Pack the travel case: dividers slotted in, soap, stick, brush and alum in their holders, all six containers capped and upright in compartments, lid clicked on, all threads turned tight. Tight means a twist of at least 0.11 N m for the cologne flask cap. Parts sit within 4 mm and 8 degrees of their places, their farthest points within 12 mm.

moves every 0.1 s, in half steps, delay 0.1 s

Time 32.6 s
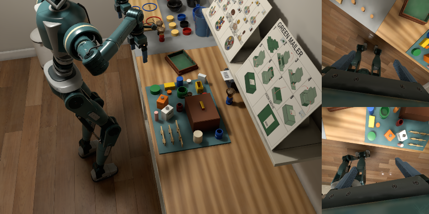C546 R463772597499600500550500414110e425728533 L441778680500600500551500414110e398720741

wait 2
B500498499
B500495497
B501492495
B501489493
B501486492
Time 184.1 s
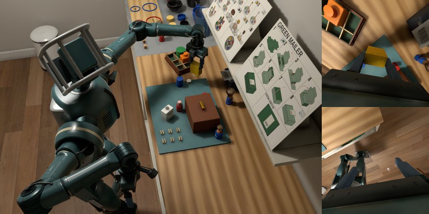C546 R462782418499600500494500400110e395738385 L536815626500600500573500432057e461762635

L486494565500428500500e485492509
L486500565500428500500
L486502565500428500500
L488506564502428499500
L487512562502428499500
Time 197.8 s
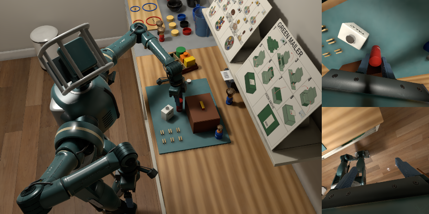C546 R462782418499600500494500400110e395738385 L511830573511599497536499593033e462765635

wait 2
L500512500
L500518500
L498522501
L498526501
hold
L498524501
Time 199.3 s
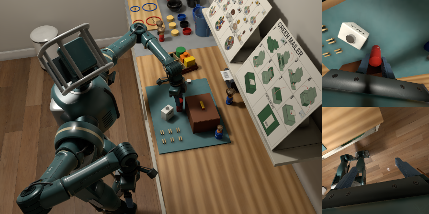C546 R462782418499600500494500400110e395738385 L512830572512599497536499593033e462765635

hold
hold
L500502500500500500512
hold
hold
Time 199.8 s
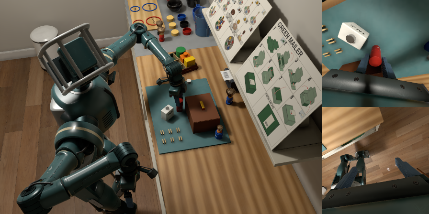C546 R462782418499600500494500400110e395738385 L512830572512599497536499593040e462765635

hold
L502494499
L506482499
L509474499501500502500
L510474496
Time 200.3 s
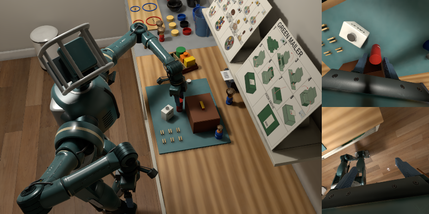C546 R462782418499600500494500400110e395738385 L512827572511599497536499593045e462765635

L508480498
hold
L502498499
hold
hold
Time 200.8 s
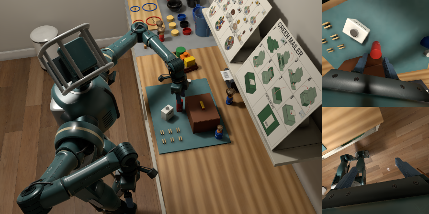C546 R462782418499600500494500400110e395738385 L514824572511599497536499593045e463763634

hold
L498500501500500500470
hold
hold
hold
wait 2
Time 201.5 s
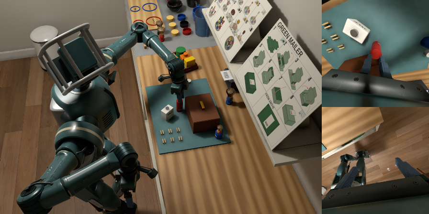C546 R462782418499600500494500400110e395738385 L513824572511599497536499593017e463763634

L500504500
L500510500497500499500
L499516498
L500520500
L499528498
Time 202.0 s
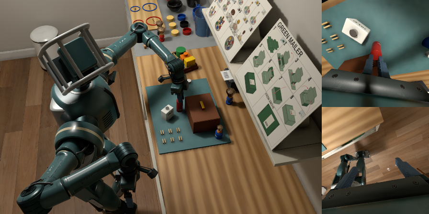C546 R462782418499600500494500400110e395738385 L514825572511599496536500593015e463764634

L498536501
L498540501
L497540499
L497536499
L498524501
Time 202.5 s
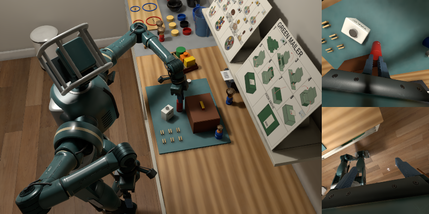C546 R461782418500600501494501400110e395738385 L514826572513599496536499593015e463764634

L498512501
L498502501
L498496501
L500494500500500500500
hold
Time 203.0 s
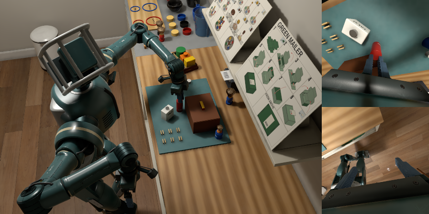C546 R462782418499600500494500400110e395738385 L513825572511599496536500593015e463764634

hold
hold
L496496500500500500533
L492492502
L490496504
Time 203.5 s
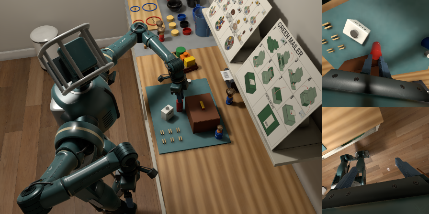C546 R462782418499600500494500400110e395738385 L513824572511599496536500593024e463764634

L490502504
L493506504
hold
hold
L500500500499500498500
hold
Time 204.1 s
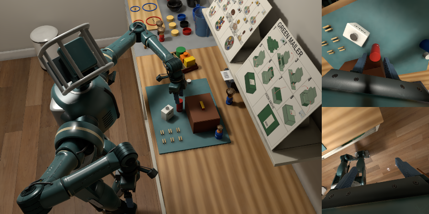C546 R462782418499600500494500400110e395738385 L511824573511599496536500593048e461764635

hold
hold
L501512497
L501526497501500502500
L499530498
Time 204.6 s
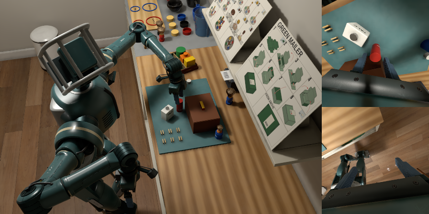C546 R462782418499600500494500400110e395738385 L511826572512599496536500593048e461764635

L500524500
L500512500
hold
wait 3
L500500500502500499460
L500500500502500499460
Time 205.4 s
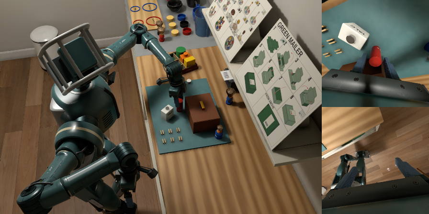C546 R462782418499600500494500400110e395738385 L511830572511599496536500593048e462766635

L500500500500500500460
L500500500498500501464
hold
hold
L500490500
